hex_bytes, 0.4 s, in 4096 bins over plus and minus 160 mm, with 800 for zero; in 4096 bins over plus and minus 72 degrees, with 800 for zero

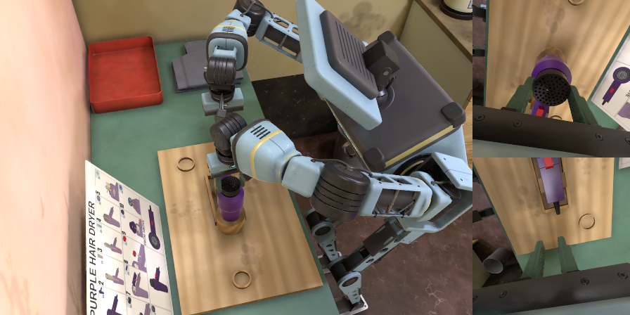R -35 948 924, 0 100 1, -98 0 -22, 22. L -12 969 721, 1 100 -1, -96 1 -29, 55. Base. Camera 1183, 0 76 64, 100 0 0

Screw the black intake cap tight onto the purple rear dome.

800800800800800800CC280880481F7F97FB80088E800800800
